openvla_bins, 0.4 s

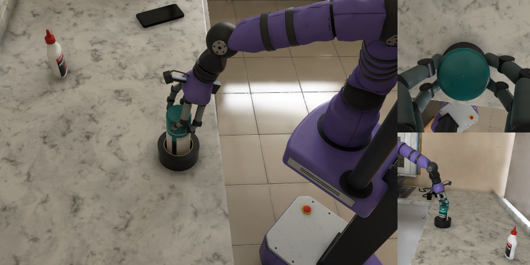R -50 -38 1031, -41 63 66, -21 -77 60, 50, tips 19 -33 146, 18 33 146, -18 34 146, -18 -34 146. Camera 948, 4 -62 -79

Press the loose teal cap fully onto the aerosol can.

127 133 135 128 128 128 70 128 128 128 128 128 128 128 128 128 128 128 128
